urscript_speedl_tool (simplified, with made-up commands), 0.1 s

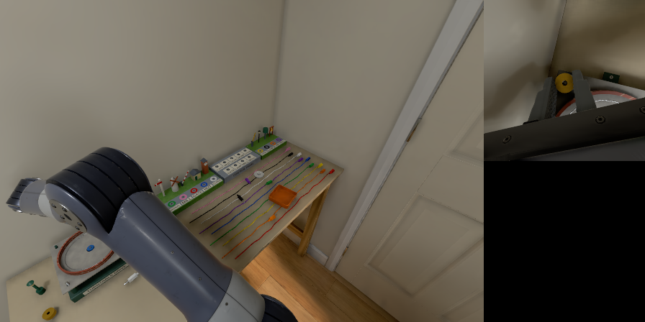R -436 560 432, 14 88 45, 96 0 -29, 23. Base. Camera 1428, 0 62 79, 100 0 0

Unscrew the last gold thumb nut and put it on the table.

speedl(in_tool([0.005, -0.005, 0.003, 0.67, 0.00, -1.28]), a=5)
rq_move(223)
set_base([0.000, 0.000, 0.00])
